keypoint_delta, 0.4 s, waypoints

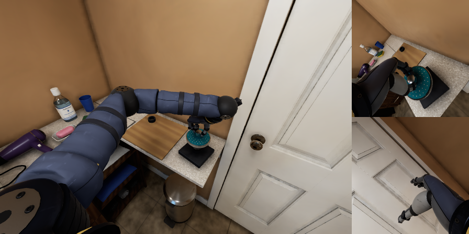R 588 124 89, 35 -2 94, 92 -18 -35, 96, tips 15 -12 123, 21 106 124, 4 106 125, -13 107 122, -28 104 102. L 103 450 471, 0 100 0, 59 0 -81, 20, tips 15 -30 124, 23 -65 125, 6 -65 125, -10 -40 63, -21 -39 57. Base. Head 33 38. Camera 597, 0 61 79, 100 0 0

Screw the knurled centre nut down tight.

R500500500 L499499500484501510516501492t502480493i499508498m500509497r500500495l500500496 B500500500
